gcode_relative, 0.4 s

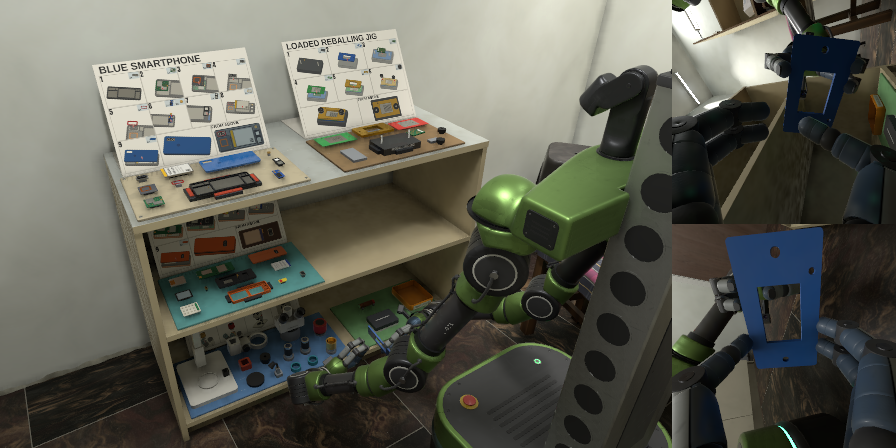R 435 187 243, -1 94 -33, 35 -31 -88, 61, tips 0 -39 145, 12 39 147, -12 39 147. L 456 250 269, 1 -94 34, 34 -31 -89, 25, tips 0 22 129, 12 -21 130, -12 -21 131. Base. Camera -451 922 1365, 73 -45 -52, -53 -85 0

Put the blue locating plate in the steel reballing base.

T1 G91 G1 X-0.4 Y0.3 Z31.4 A0.0 B0.0 C0.0 S46.1
T2 G91 G1 X0.2 Y0.4 Z31.6 A0.0 B0.0 C0.0 S25.8
